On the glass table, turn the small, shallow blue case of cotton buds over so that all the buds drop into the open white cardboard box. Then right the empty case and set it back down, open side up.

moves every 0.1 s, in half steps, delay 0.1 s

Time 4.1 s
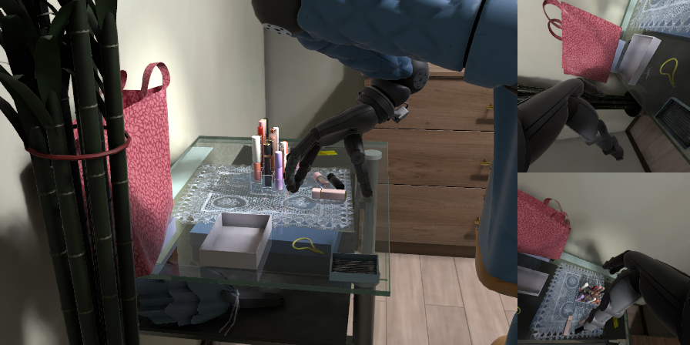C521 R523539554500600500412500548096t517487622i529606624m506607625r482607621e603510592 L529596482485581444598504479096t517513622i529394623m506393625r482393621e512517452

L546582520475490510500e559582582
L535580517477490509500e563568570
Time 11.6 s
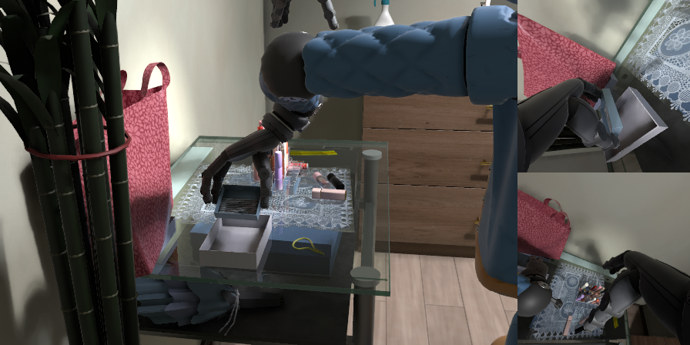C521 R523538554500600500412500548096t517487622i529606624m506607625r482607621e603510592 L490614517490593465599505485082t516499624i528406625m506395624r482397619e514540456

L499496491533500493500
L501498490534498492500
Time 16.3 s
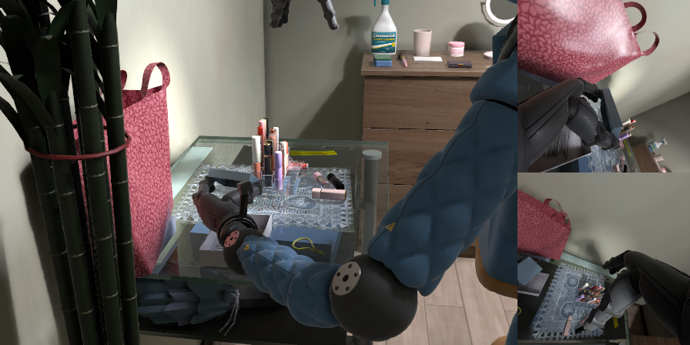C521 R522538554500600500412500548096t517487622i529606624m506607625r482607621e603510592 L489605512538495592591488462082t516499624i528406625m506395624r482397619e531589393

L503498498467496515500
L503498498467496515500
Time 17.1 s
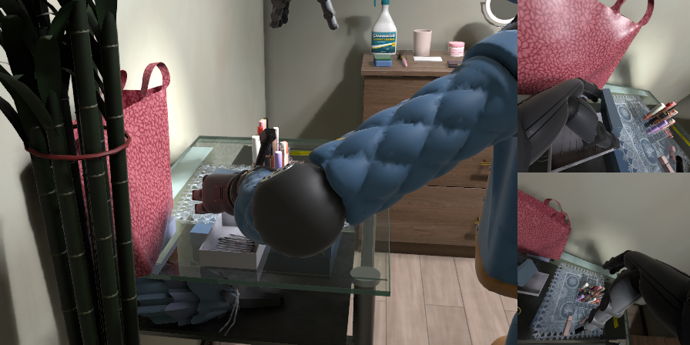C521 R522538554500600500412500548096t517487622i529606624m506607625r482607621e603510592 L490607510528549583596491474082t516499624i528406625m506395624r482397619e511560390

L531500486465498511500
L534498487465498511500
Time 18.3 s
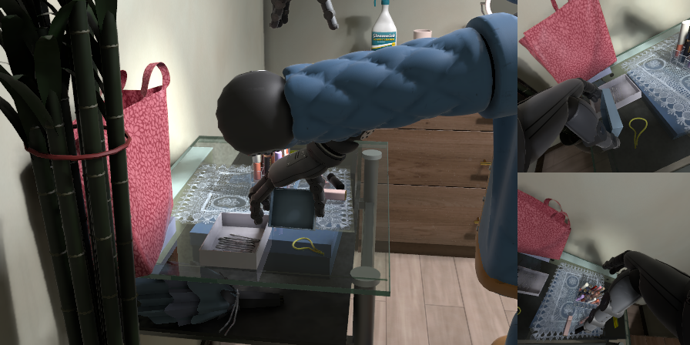C521 R522538554500600500412500548096t517487622i529606624m506607625r482607621e603510592 L515610497504598520599499484082t516499624i528406625m506395624r482397619e502544416

L547502482464498509500e512494581
L548504484464498509500e515486586
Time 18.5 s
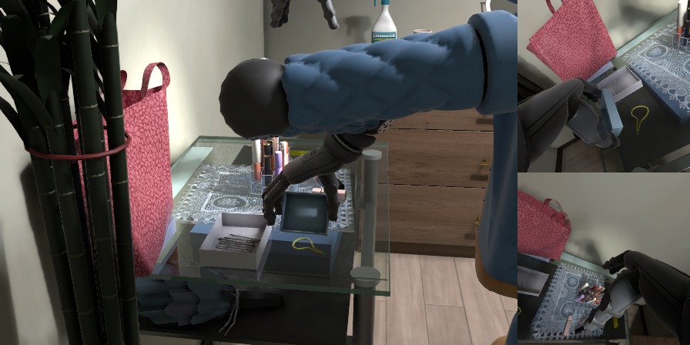C521 R522538554500600500412500548096t517487622i529606624m506607625r482607621e603510592 L521611494500600507599501485082t516499624i528406625m506395624r482397619e503542425

L545506486464498509500e521474592
L540506486464496509500e527482586
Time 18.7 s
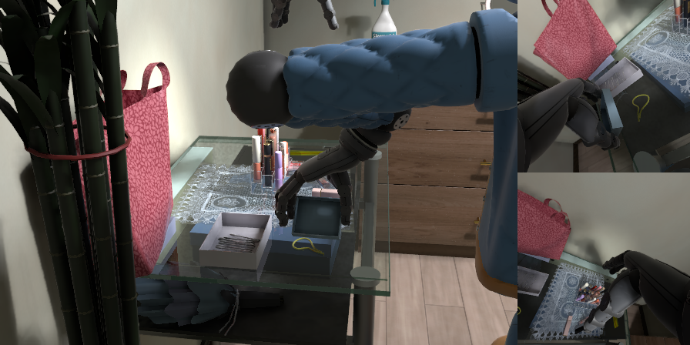C521 R522538554500600500412500548096t517487622i529606624m506607625r482607621e603510592 L526612492497600492599502485082t516499624i528406625m506395624r482397619e504541435

L539508487466496508500e531494577
L537510488465498507500e536506570
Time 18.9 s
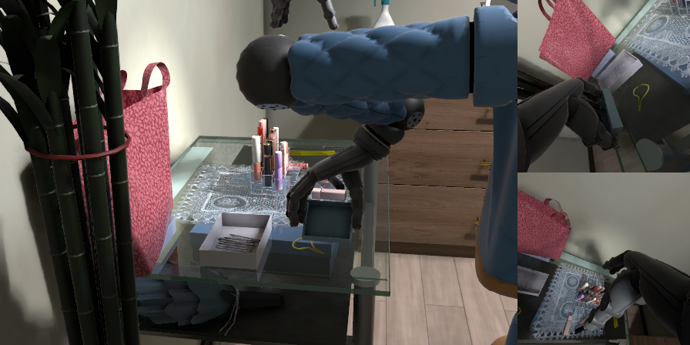C521 R523538554500600500412500548096t517487622i529606624m506607625r482607621e603510592 L530613490493597479599504486082t516499624i528406625m506395624r482397619e508539445

L532514491463498508500e536516562
L528520493464498509500e538520559
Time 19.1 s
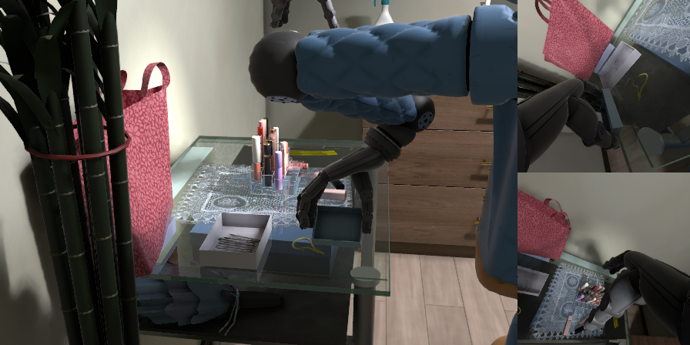C521 R523538554500600500412500548096t517487622i529606624m506607625r482607621e603510592 L534614488491593465599505487082t516499624i528406625m506395624r482397619e511539453

L522526494466498508500e543516558
L519530496465496507500e547510558
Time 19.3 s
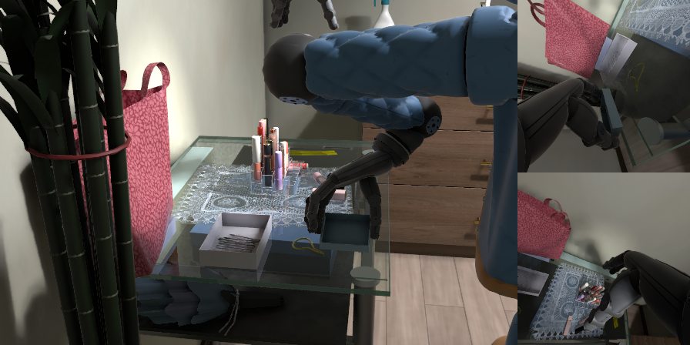C521 R523538554500600500412500548096t517487622i529606624m506607625r482607621e603510592 L537616487488587452599507487082t516499624i528406625m506395624r482397619e516542460

L512534497465496507500e554514557
L505534501467496507500e550520547
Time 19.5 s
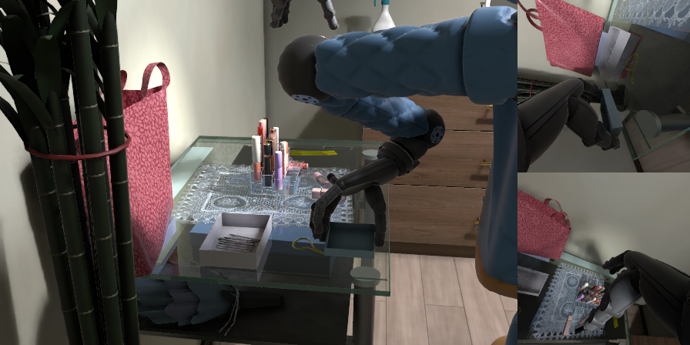C521 R523538554500600500412500548096t517487622i529606624m506607625r482607621e603510592 L539619486486579440599507487082t516499624i528406625m506395624r482397619e522543466

L504538502475498505500e542530533
L503540501485498502500e532536519
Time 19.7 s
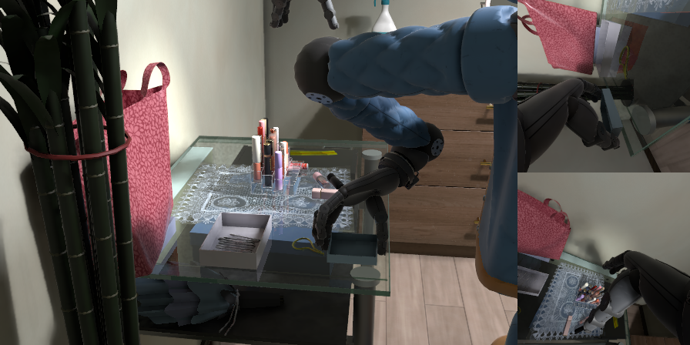C521 R523538554500600500412500548096t517487622i529606624m506607625r482607621e603510592 L539623486485570430599509488082t516499624i528406625m506395624r482397619e527545472

L500534500494498501500e519532505
L499524498498500501500e509524499
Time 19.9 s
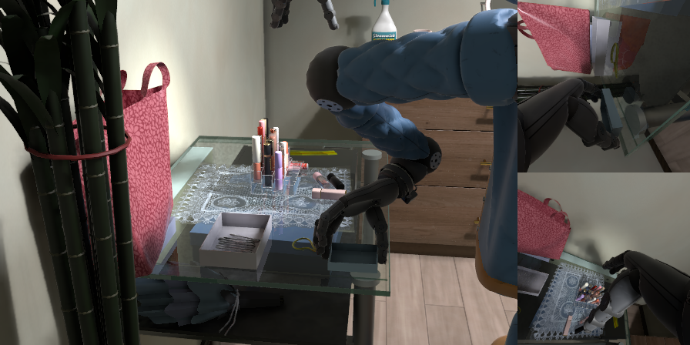C521 R523538554500600500412500548096t517487622i529606624m506607625r482607621e603510592 L540628486485565425599509488082t516499624i528406625m506395624r482397619e531549474

L501510497e503512498
L501502497
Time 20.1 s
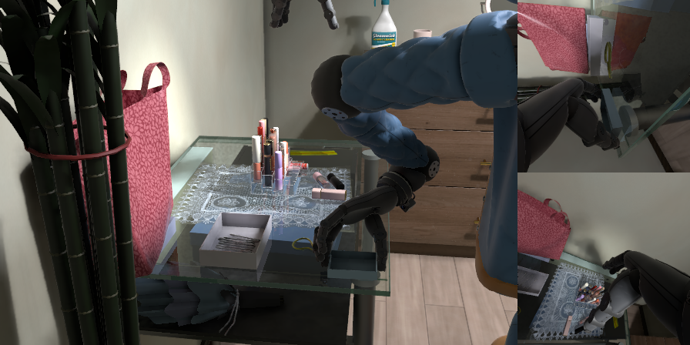C521 R523538554500600500412500548096t517487622i529606624m506607625r482607621e603510592 L539631486485564425599509488082t516499624i528406625m506395624r482397619e532552474

hold
L501498497
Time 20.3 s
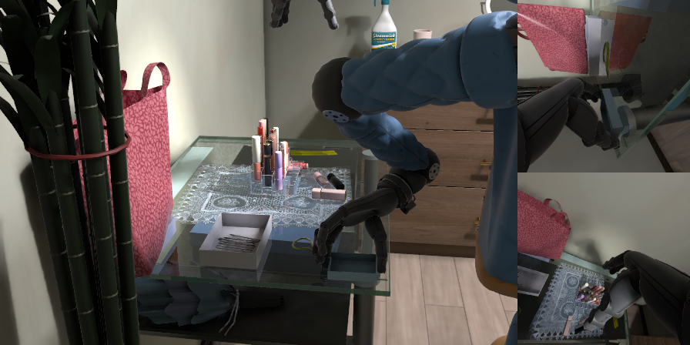C521 R523538554500600500412500548096t517487622i529606624m506607625r482607621e603510592 L539631486485564425599509488082t516499624i528406625m506395624r482397619e533552474

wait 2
L500498496
hold
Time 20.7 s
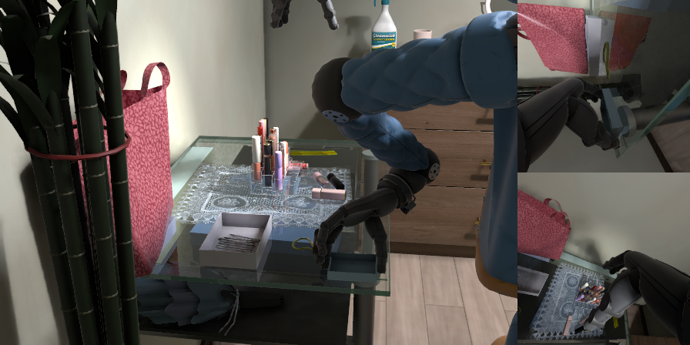C521 R523538554500600500412500548096t517487622i529606624m506607625r482607621e603510592 L539631486485564425599509488082t516499624i528406625m506395624r482397619e533552474

L500500496
hold
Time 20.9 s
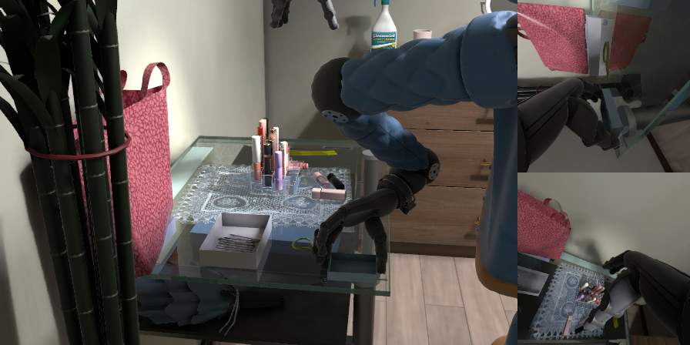C521 R523538554500600500412500548096t517487622i529606624m506607625r482607621e603510592 L539631486485564425599509488082t516499624i528406625m506395624r482397619e532552474

hold
Lt501493501i499507501m500496499r500496499
Lt500498500i500502500m500499499r500499500
Lt500501500i500499500m500501500
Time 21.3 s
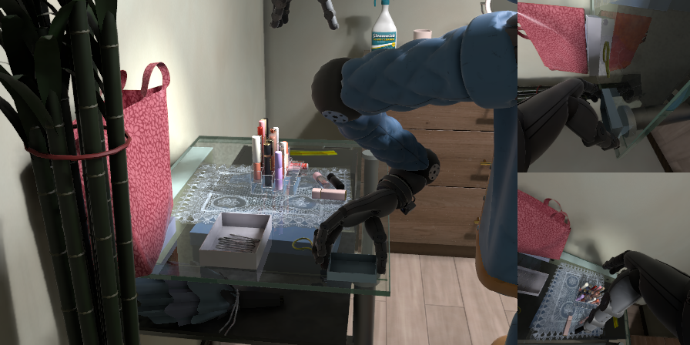C521 R523538554500600500412500548096t517487622i529606624m506607625r482607621e603510592 L539631486485564425599509488083t516499624i528405625m506393623r482395619e532552474

Lt500501500i500499500m500501501r500501500
L501498497t500502500i500498500m500499501r500499500
Lt500502500i500498500m500497500r500497500
Lt501507500i501493500m500498500r500495500
Lt501511498i501492499m500499500r500497501
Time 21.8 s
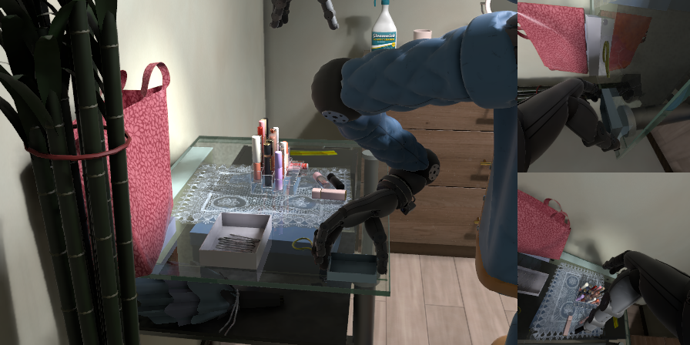C521 R523538554500600500412500548096t517487622i529606624m506607625r482607621e603510592 L539631486485564425599509488087t516501624i528403625m506393624r482395619e532552474

Li501494499m500501501
Li500497499r500501502
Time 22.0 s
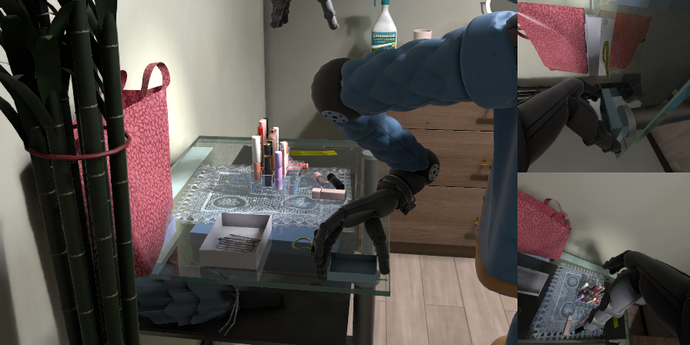C521 R523538554500600500412500548096t517487622i529606624m506607625r482607621e603510592 L539631486485564425599509488096t516507623i529396624m506392624r482391619e532552474

hold
hold
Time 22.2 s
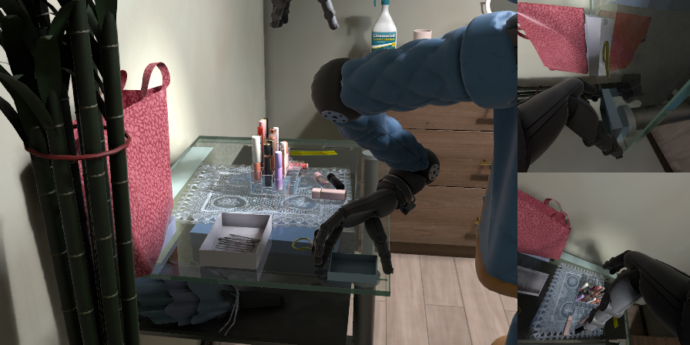C521 R523538554500600500412500548096t517487622i529606624m506607625r482607621e603510592 L539631486485564425599509488096t516511622i529395624m506392625r482392620e532552474

Lr500501500
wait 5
L501494497
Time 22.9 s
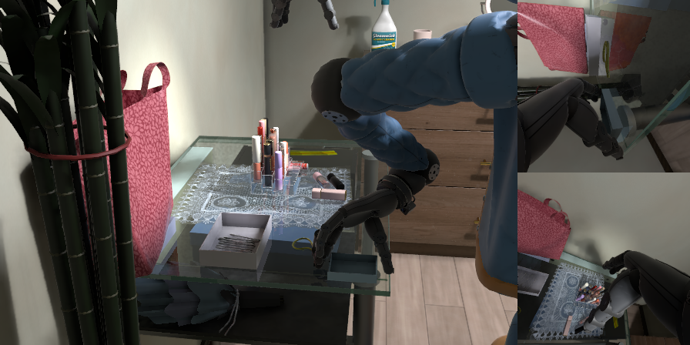C521 R523538554500600500412500548096t517487622i529606624m506607625r482607621e603510592 L539631486485564425599509488096t516512622i529394623m506393625r482393621e532552474

L501480497
L501462497e492466507
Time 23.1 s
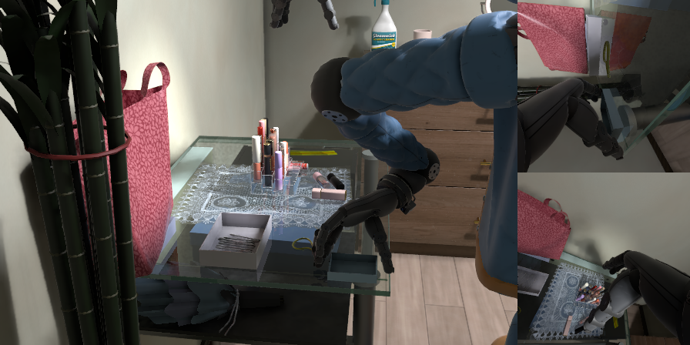C521 R523538554500600500412500548096t517487622i529606624m506607625r482607621e603510592 L539631486485564425599509488096t517512622i529394623m506393625r482393621e532552474

L501442497e492444509
L502428499e491432508
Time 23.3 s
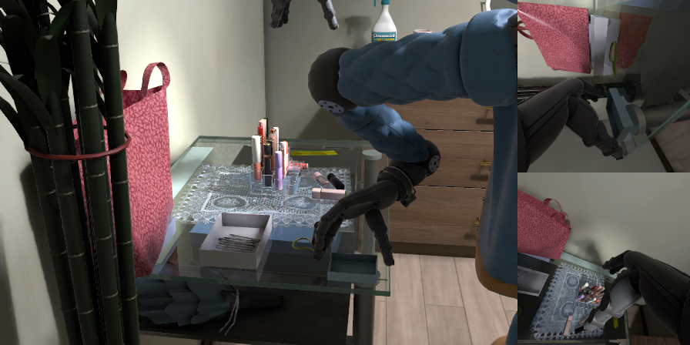C521 R523538554500600500412500548096t517487622i529606624m506607625r482607621e603510592 L539627486485564425599509488096t517512622i529394623m506393625r482393621e531549474

L502424499e491430505
L501430497e495436503
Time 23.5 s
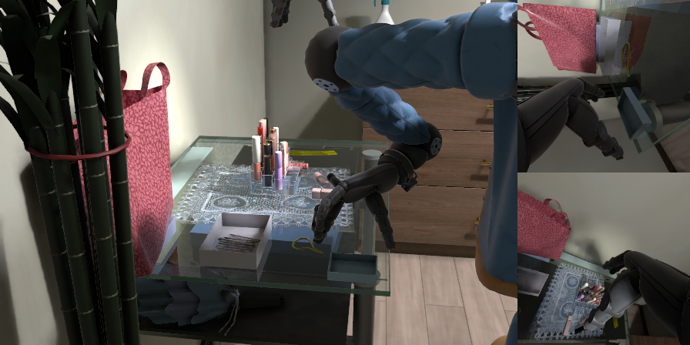C521 R523538554500600500412500548096t517487622i529606624m506607625r482607621e603510592 L539619486485564425599509488096t517512622i529394623m506393625r482393621e530541475

L501442497e496448500
L501458497e497464499
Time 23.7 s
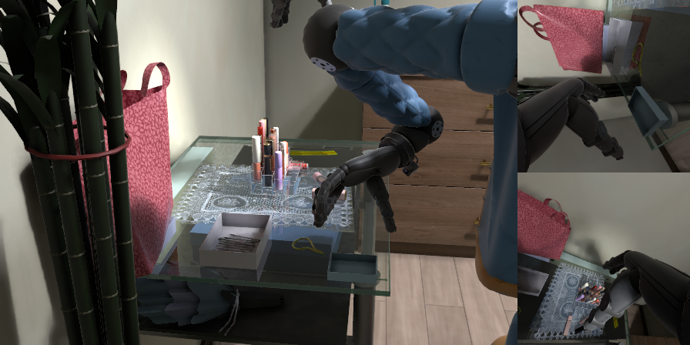C521 R523538554500600500412500548096t517487622i529606624m506607625r482607621e603510592 L539610486485565425599509488096t517512622i529394623m506393625r482393621e529534475

L501478497e500482500
L501492497
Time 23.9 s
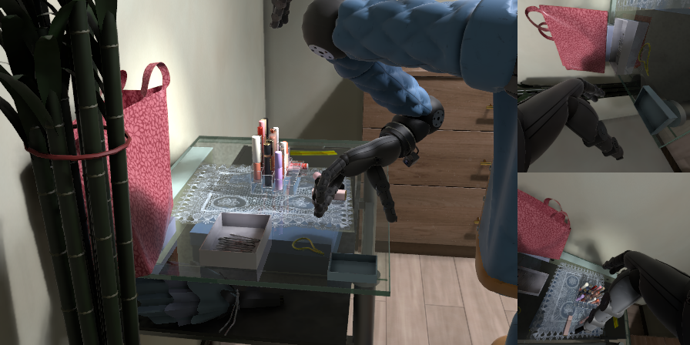C521 R523538554500600500412500548096t517487622i529606624m506607625r482607621e603510592 L539606486485565425599509488096t517512622i529394623m506393625r482393621e529529475

hold
hold
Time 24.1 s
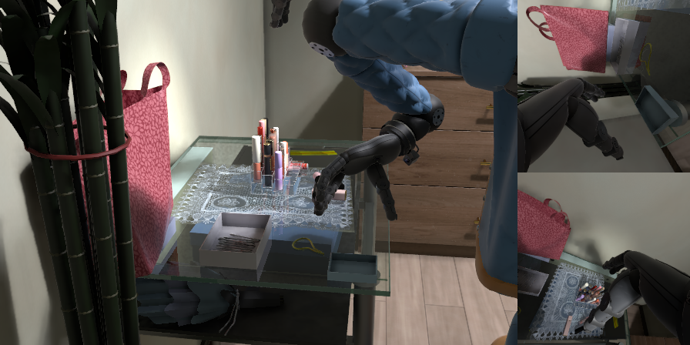C521 R523538554500600500412500548096t517487622i529606624m506607625r482607621e603510592 L539606486485564425599509488096t517512622i529394623m506393625r482393621e529528475

hold
hold
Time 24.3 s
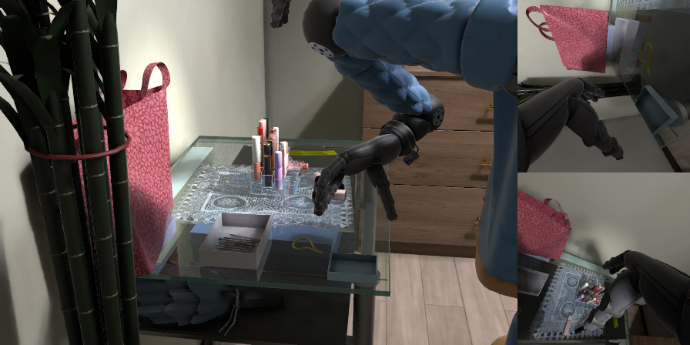C521 R523538554500600500412500548096t517487622i529606624m506607625r482607621e603510592 L539606486485564425599509488096t517512622i529394623m506393625r482393621e529528475

hold
hold
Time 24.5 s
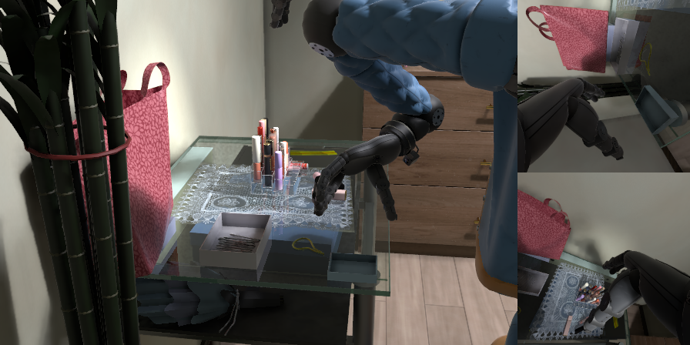C521 R523538554500600500412500548096t517487622i529606624m506607625r482607621e603510592 L539606486485564425599509488096t517512622i529394623m506393625r482393621e529529475

hold
hold
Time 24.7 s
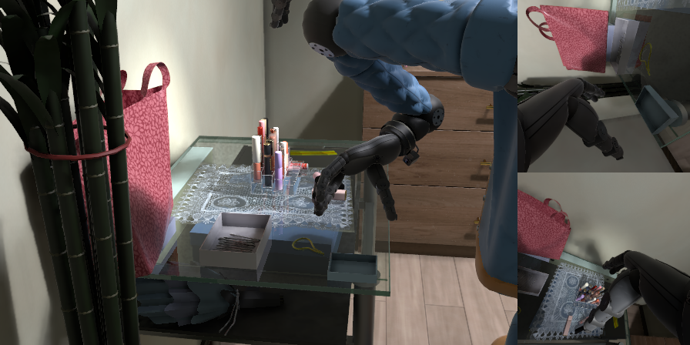C521 R523538554500600500412500548096t517487622i529606624m506607625r482607621e603510592 L539606486485564425599509488096t517512622i529394623m506393625r482393621e529529475

hold
hold
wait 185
done
